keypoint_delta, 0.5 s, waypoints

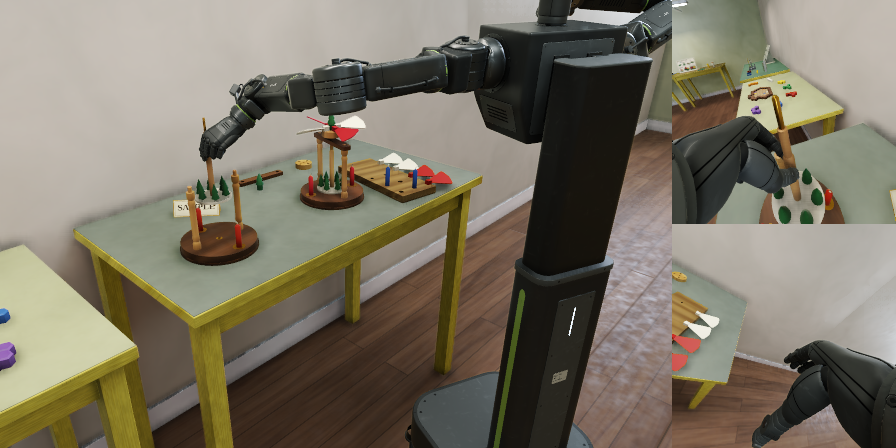R 575 260 1660, 0 100 0, -30 0 96, 81, tips 13 -10 103, 18 89 104, 3 90 105, -11 90 102, -24 88 86. L -305 428 1254, -39 87 31, 63 1 78, 4, tips 13 -27 104, 13 -49 105, 6 -38 53, -9 -36 47, -18 -35 42. Base. Camera 1521, 0 44 90, 100 0 0

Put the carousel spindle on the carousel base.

R500500500500500501499500501 L505578496495499495501499502t501490497i501509497m500500500r500501500l500500500
